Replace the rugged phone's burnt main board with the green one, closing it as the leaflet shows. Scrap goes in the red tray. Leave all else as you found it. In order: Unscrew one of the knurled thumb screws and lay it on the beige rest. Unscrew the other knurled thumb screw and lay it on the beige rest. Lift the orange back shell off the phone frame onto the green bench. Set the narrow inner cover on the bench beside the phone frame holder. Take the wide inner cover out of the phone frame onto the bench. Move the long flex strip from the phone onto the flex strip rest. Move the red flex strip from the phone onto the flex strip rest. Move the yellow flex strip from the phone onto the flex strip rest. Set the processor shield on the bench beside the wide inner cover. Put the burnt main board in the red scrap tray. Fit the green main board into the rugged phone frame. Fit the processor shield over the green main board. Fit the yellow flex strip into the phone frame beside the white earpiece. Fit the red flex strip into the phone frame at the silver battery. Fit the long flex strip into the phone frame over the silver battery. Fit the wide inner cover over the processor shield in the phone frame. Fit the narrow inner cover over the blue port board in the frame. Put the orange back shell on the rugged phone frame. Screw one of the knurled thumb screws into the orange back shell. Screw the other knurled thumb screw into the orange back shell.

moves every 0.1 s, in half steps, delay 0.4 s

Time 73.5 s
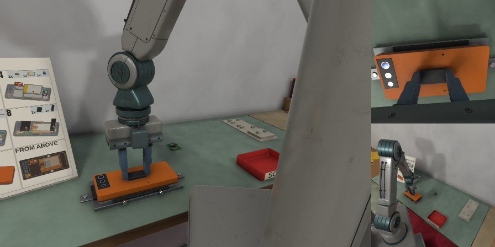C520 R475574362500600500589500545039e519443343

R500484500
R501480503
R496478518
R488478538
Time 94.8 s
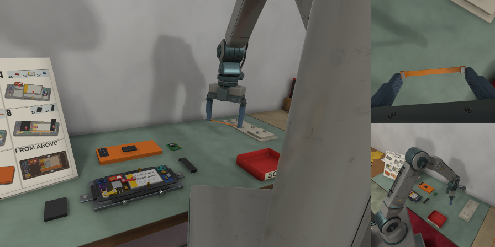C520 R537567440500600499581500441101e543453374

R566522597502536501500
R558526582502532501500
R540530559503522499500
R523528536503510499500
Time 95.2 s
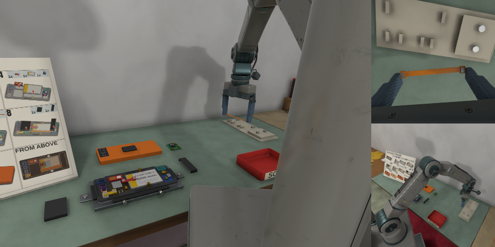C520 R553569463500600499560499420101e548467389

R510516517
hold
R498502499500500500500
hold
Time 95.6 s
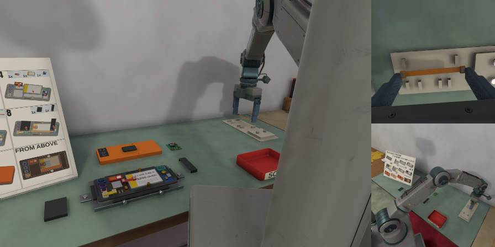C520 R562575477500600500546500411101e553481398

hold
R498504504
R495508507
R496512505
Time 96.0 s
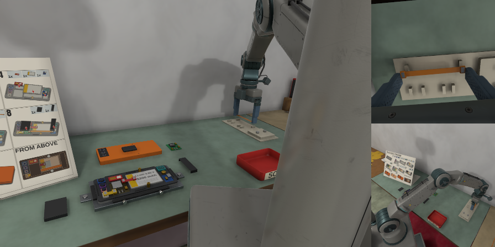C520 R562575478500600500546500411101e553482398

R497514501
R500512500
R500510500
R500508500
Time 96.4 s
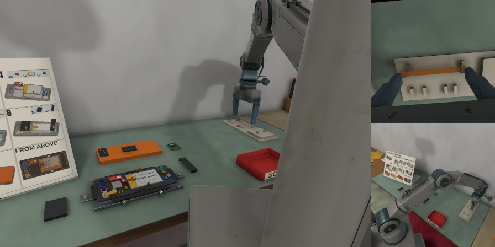C520 R562577478500600500546500411101e553483399

R500506500
hold
hold
hold
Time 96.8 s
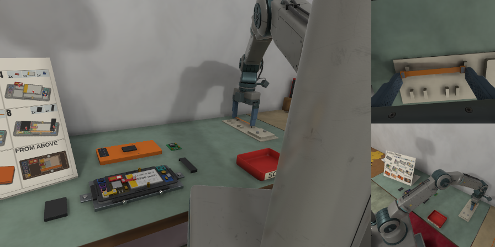C520 R562578478500600500546500411101e553484399

R500502500500500500510
hold
hold
hold
hold
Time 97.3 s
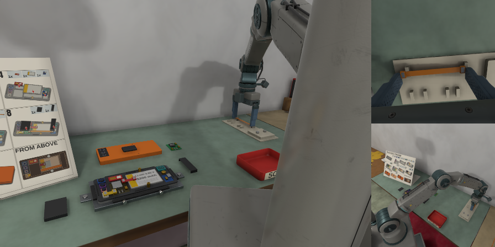C520 R562579478500600500546500411103e553484399

hold
R500498500
R500496500
R500490500
R499484497500498500500
R489476484500482500500
R474470465500462500460
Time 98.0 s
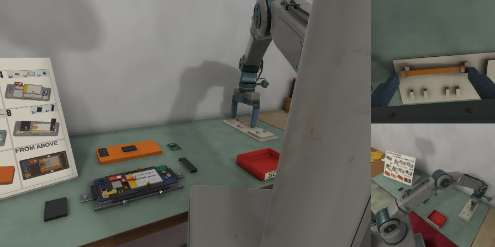C520 R562578479500600500546500411110e553484399

R451468437499438502460
R435472414499422502460
R422480400497414501460
R417486396498414499460
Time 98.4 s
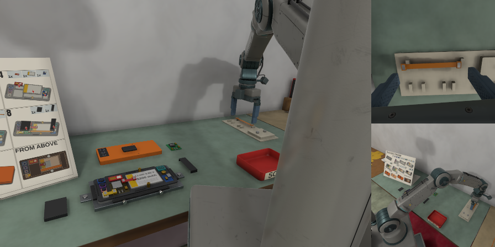C520 R559573475500600500557500418089e552478396

R417490396498416499483
R416490393497418501500
R416494393497420501500
R416496393499420502500
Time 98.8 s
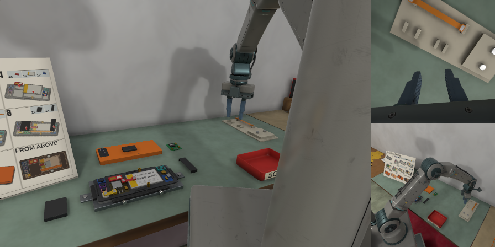C520 R544568455500600500594500465028e548461383

R416498393500422500500
R416498393498422499500
R415500395498422499500
R415502395497422501500
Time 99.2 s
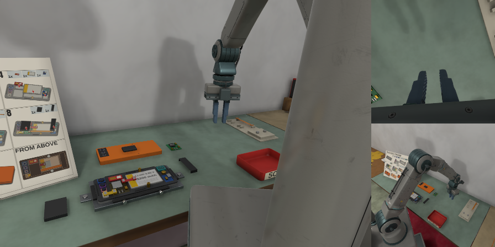C520 R526566432500600500597500524020e546449371

R416504393497424501500
R416504393497424501500
R413506394500422500500
R415508395500422500500
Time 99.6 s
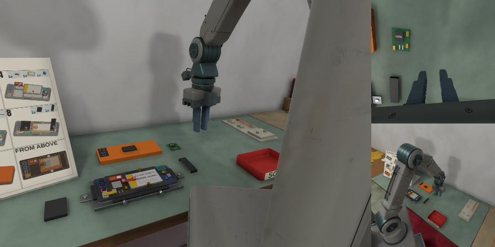C520 R508566410500600500568499573020e542443361

R416512393497422501500
R417514396497422501500
R423520403500426500500
R432522416500434500500
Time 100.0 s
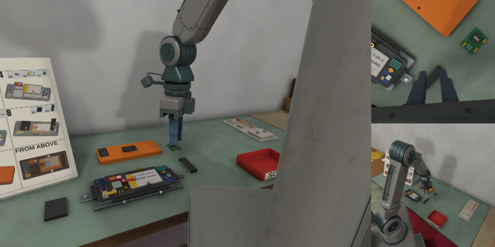C520 R490567387500600501518499598020e536441355

R450526439498454499500
R469524462499476502500
R486518483499492502500
hold
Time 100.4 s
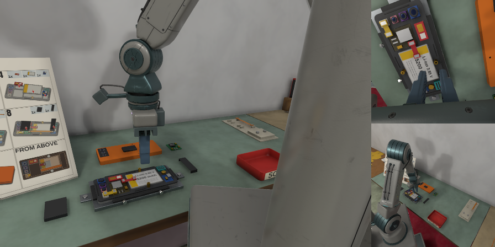C520 R475570366500600501464500593020e527444353

hold
R502502501
hold
R501512498
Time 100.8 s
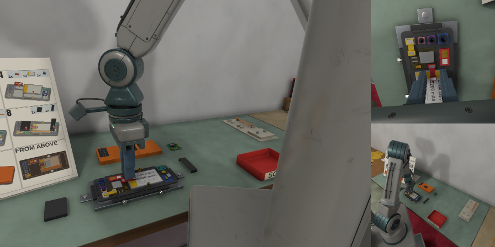C520 R470573361500600500454500589020e523446354

R501522498
R500520500
R500512500
R500508500
hold
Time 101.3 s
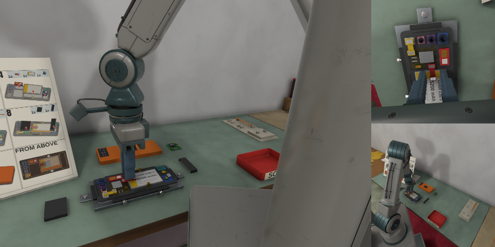C520 R471574361500600500455500589020e522447354

hold
R502502501500500500488
hold
hold
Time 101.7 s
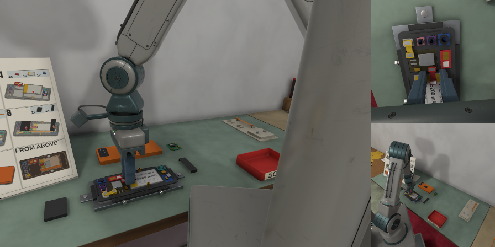C520 R470577361500600500455500589020e521448355

hold
R500502500500500500496
hold
hold
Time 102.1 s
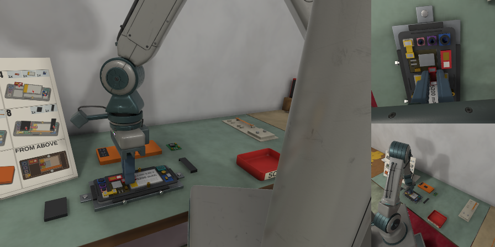C520 R471577361500600500455500589011e521447355

R500500500
R499498502
R499494502
R499490502
R500486500
R504484502
R512478516500510500500
R525476537500520500500
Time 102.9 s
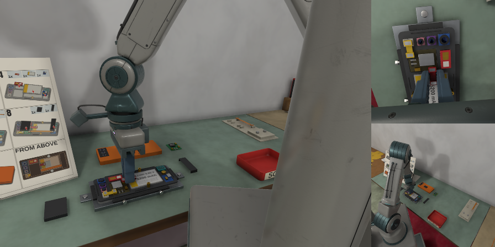C520 R470575361500600500455500589011e522447355

R543478565500532500500
R559480589500540500500
R570484603500542500500
R572490608501542498500
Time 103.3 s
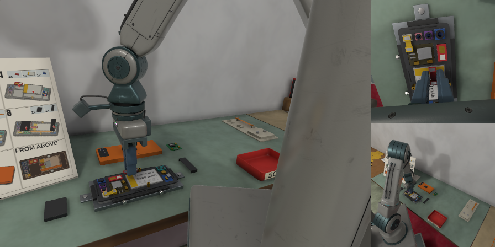C520 R473571365500600500461500592011e526444354

R573494611501542498500
R573496611500542500500
R573496611502542501500
R574500609503540499500
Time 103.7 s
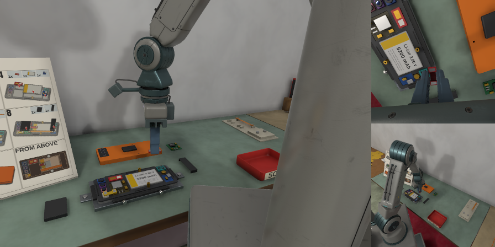C520 R486567385500600500490500599011e536443357

R574502609501538498500
R573502611500540500500
R573504611500540500500
R572506608501538498500
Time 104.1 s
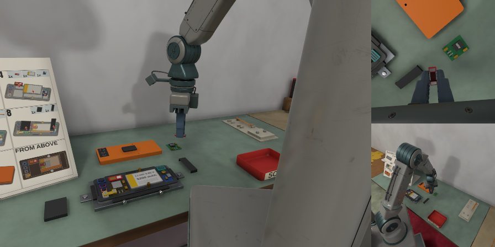C520 R502566409500600500520500598011e543445364

R572506608503538499500
R573508611503540499500
R573510611502540501500
R572514610500538500500
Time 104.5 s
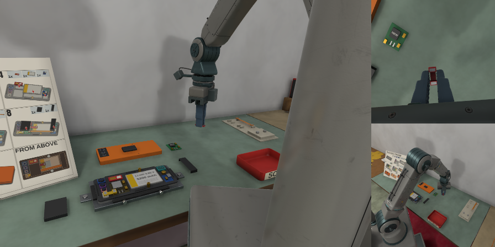C520 R517566432500600499547501588011e549452374

R572516608501538498500
R569518607503538499500
R564522598503538499500
R557526584502534501500
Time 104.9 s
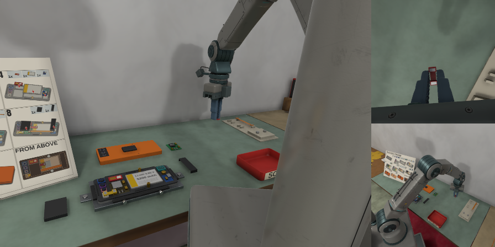C520 R532568456500600499570501571011e553463386

R539528561502522501500
R525528537503510499500
R511518516
R502508505500500500500
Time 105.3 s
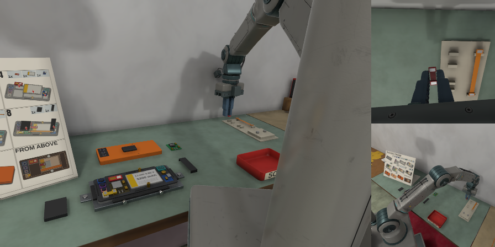C520 R546572477500600499587500550011e557480397

hold
hold
R501504494
R503506488
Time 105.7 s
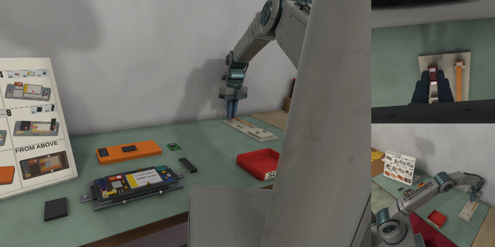C520 R549575482500600500589500546011e557486400

R504510491500502500500
R502514496
R500514500
R500510500
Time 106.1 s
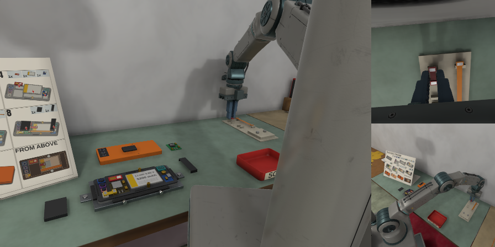C520 R549576481500600500589500546011e558485400

R500506500
R500506500
hold
hold
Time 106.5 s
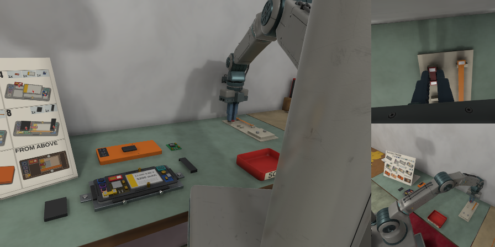C520 R549578480500600500589500545011e558486400

R500504500500500500510
hold
hold
hold
hold
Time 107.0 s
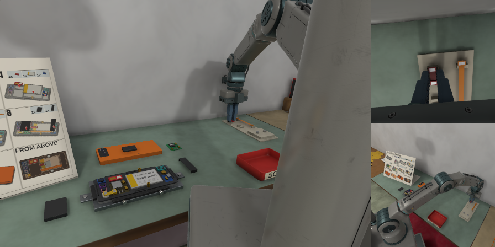C520 R550578480500600500589500545013e558486400

hold
R500498500
R500494500
R500490500
R499484497
R489476484
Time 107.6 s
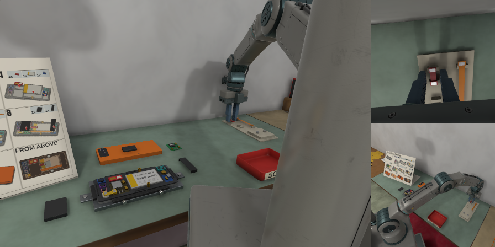C520 R549579480500600500589500545021e558486400

R478472466500500500512
R459470438
R444474414
R433478398
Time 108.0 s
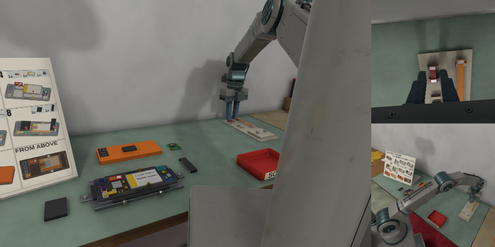C520 R549575480500600500589500545021e558483399

R429484392
R428490392
R427492389
R426494391
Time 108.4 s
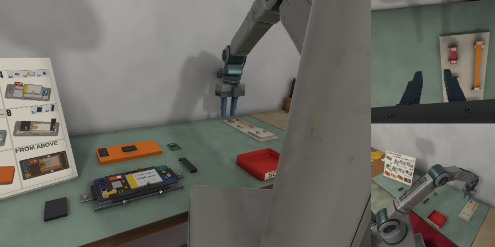C520 R540569465500600500589500545033e553467389

R428494392
R428496392
R428498390
R427500389
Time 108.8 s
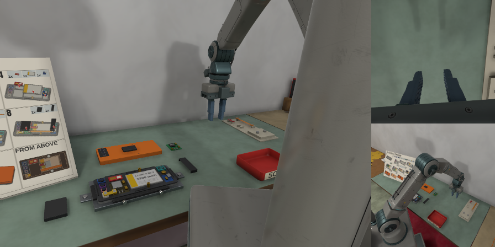C520 R524567442500600500589500545033e546453376

R426500391500500500500
R426500391
R428502392
R428504392
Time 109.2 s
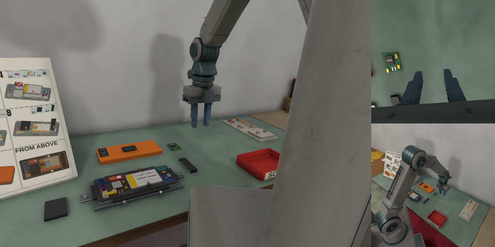C520 R509566419500600500589500545033e539446363

R426506391
R426508391
R427510389
R428512390
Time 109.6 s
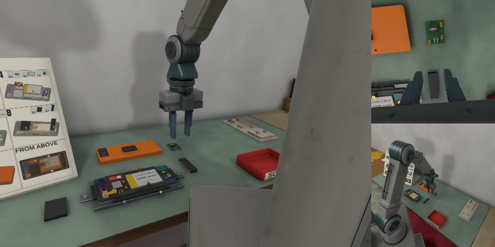C520 R494566395501600500589499545033e532442352

R428514392
R434518403
R443520416
R459524438
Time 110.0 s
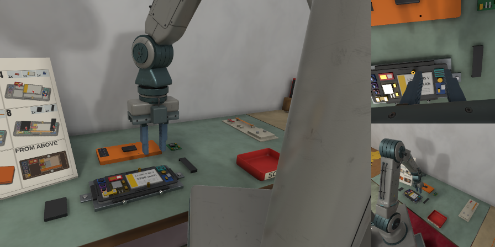C520 R479567372501600500589499545033e524441343

R474524460501498503500
R488516484
R498506495500500500500
hold
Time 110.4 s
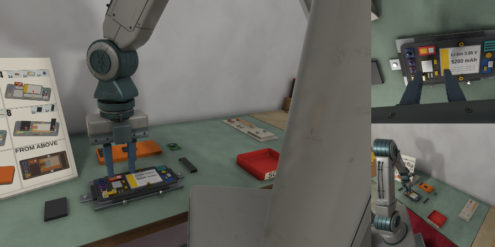C520 R466571352501600500589499545033e515443337

hold
R502514501
R502524501
R502522501
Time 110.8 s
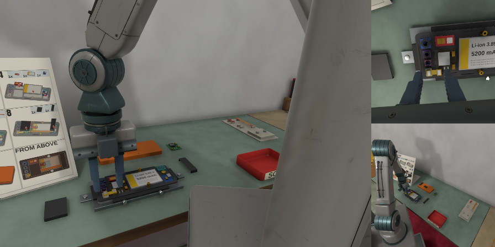C520 R464573349500600500589500545033e513444337

R500512500
R500506500
R500506500
hold
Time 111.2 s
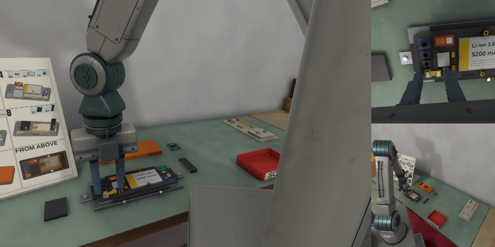C520 R464576349500600500589500545033e511446337

hold
R500502500500502500486
hold
hold
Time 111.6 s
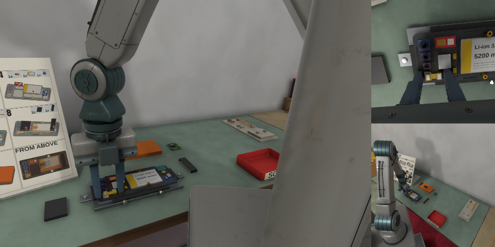C520 R464577349500600500589500545033e510446338

hold
hold
hold
R500502500500500500504
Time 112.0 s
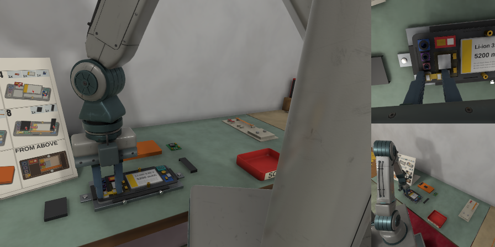C520 R464577349500600500589500545026e510446338

hold
hold
R502502501500500500504
hold
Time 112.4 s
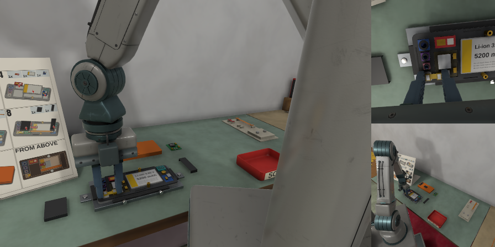C520 R464577349500600500589500545026e510446338

hold
hold
hold
hold
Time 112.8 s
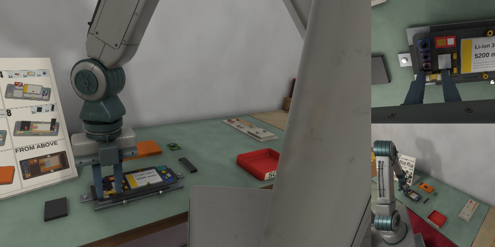C520 R464577349500600500589500545025e510446338

R500502500
R500498500
R500496500
R500492500
R500488500
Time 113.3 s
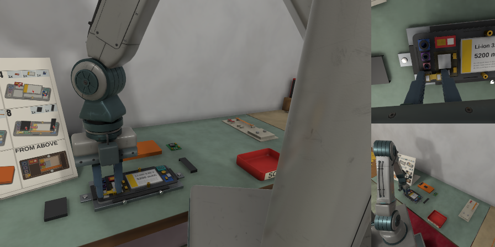C520 R464577349500600500589500545025e510446338

R503484503500502500500
R514478517500510500500
R530474535500520500500
R552476565500532500500
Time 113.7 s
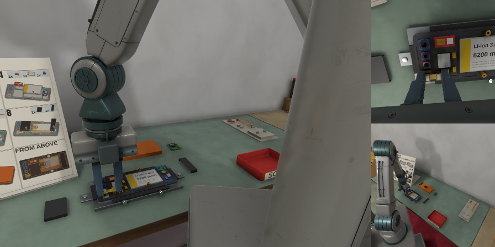C520 R464575349500600500589500545025e512445337

R570480588500540500500
R580486601500542500500
R585490605500542500500
R587494606500542500500
